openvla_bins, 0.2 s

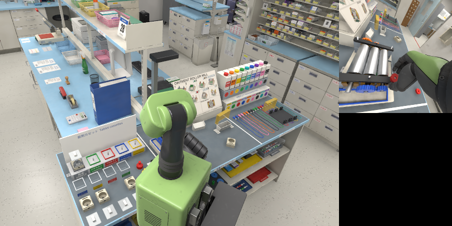R 1 179 1583, -8 73 67, 98 -5 17, 37, tips 15 21 124, 23 73 126, 6 73 125, -10 40 66. Base. Camera 1209, 5 -81 -58

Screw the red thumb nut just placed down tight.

125 128 126 123 121 122 97 128 128 128 128 128 128 128 128 128 128 128 128 128 128 128
